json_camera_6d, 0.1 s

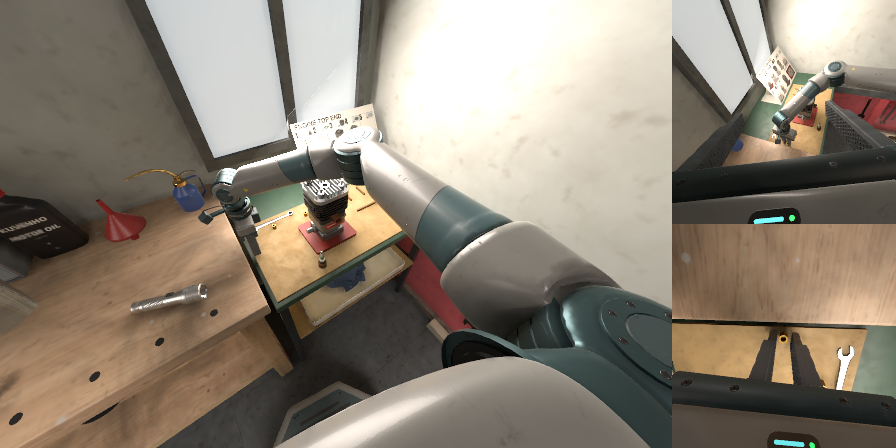R -270 82 754, 0 68 73, -46 -65 61, 21. L -362 -174 150, 45 -17 88, 85 40 -36, 128. Base. Head -24 47. Camera 643, 0 -68 -73
{"right": {"position": [-0.270, 0.082, 0.754], "rotation": [-0.890, 0.331, -0.314, -0.456, -0.650, 0.608], "gripper": 0.021}, "left": {"position": [-0.362, -0.174, 0.150], "rotation": [0.287, -0.902, -0.321, 0.846, 0.396, -0.358], "gripper": 0.128}, "base": [0.000, 0.000, 0.000], "head": [-0.427, 0.817]}

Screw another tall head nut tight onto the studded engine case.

{"right": {"position": [-0.271, 0.087, 0.758], "rotation": [-0.890, 0.331, -0.314, -0.457, -0.650, 0.607], "gripper": 0.020}, "left": {"position": [-0.362, -0.174, 0.150], "rotation": [0.288, -0.902, -0.322, 0.845, 0.398, -0.356], "gripper": 0.128}, "base": [0.000, 0.000, 0.000], "head": [-0.427, 0.816]}
